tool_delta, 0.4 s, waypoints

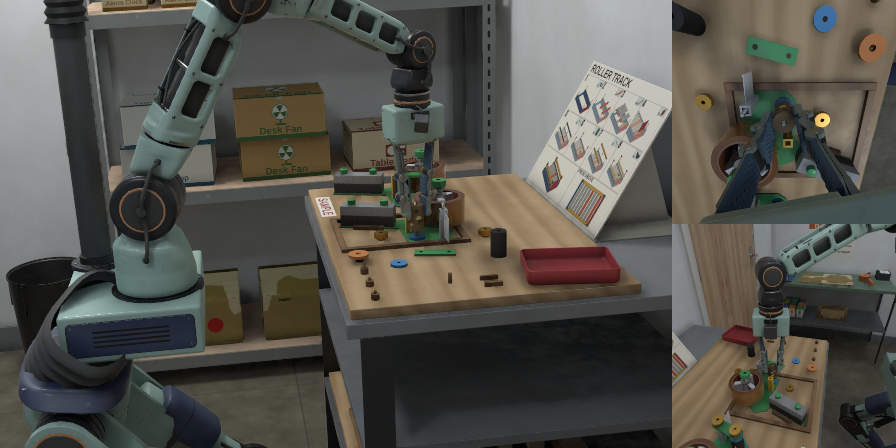R 118 528 1730, 1 100 0, -93 1 -37, 26. Base. Camera 614, -2 31 95, 100 5 0

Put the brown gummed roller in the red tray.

R501499444500500501494 B500500500
